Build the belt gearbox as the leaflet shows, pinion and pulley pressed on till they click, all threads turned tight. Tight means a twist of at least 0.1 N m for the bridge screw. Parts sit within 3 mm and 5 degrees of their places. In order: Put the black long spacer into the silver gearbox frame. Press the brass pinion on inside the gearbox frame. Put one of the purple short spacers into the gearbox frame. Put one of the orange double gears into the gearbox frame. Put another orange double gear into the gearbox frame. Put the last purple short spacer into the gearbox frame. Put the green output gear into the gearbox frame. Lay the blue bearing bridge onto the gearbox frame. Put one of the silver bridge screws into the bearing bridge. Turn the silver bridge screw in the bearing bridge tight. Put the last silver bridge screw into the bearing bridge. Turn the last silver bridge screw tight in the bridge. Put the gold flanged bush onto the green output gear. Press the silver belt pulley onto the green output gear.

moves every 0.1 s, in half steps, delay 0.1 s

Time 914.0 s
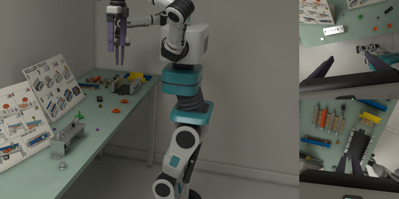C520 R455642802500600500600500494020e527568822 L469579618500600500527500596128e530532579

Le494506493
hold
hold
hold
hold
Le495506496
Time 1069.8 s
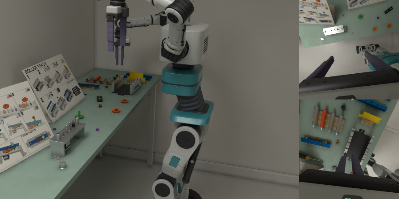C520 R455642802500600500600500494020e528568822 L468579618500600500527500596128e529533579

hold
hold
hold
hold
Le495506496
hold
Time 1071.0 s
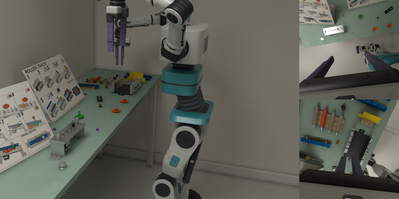C520 R455642802500600500600500494020e527568822 L468579617500600500527500596128e529533578

hold
hold
hold
hold
hold
Le494508493
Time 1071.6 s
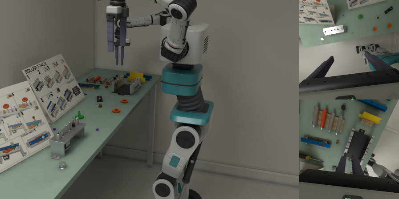C520 R455642802500600500600500494020e527568822 L468579617500600500527500596128e532529581

hold
hold
hold
hold
hold
Le494506493
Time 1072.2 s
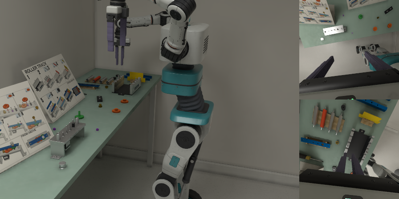C520 R455642802500600500600500494020e528568822 L468579618500600500527500596128e531530581

hold
hold
hold
hold
Le495506496
hold
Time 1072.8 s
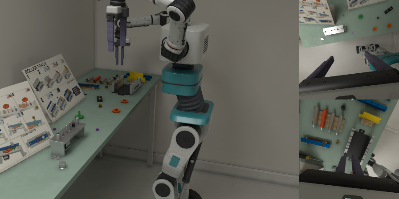C520 R455642802500600500600500494020e527568822 L469579618500600500527500596128e530531580

Le494508493
hold
hold
hold
hold
Le495506496
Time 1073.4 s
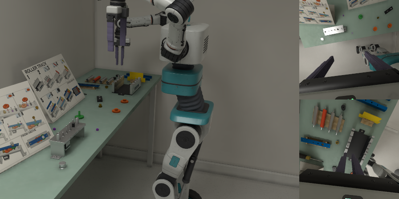C520 R455642802500600500600500494020e527568822 L468579618500600500527500596128e529533578

hold
hold
hold
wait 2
Le493506495
hold
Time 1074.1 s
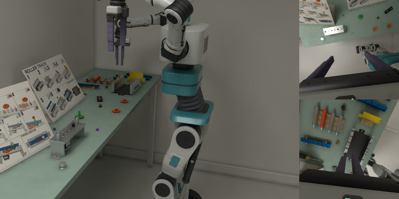C520 R455642802500600500600500494020e528568822 L469579618500600500527500596128e529533578

hold
hold
hold
Le505494504
Le517480517
Le525470525
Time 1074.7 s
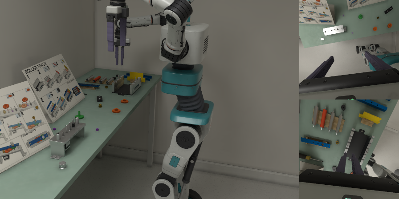C520 R455642802500600500600500494020e527568822 L468579617500600500527500596128e528534578

Le520478521
hold
hold
hold
hold
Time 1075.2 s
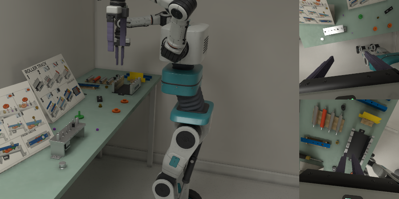C520 R455642802500600500600500494020e528568822 L468579617500600500527500596128e532529582

hold
hold
Le494506493
hold
hold
hold
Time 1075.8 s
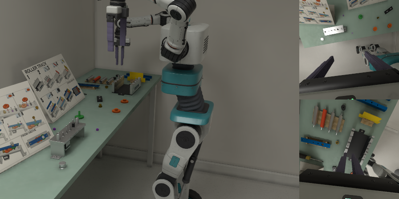C520 R455642802500600500600500494020e528568822 L468579618500600500527500596128e531530581

hold
Le494506493
hold
hold
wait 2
Le493508495
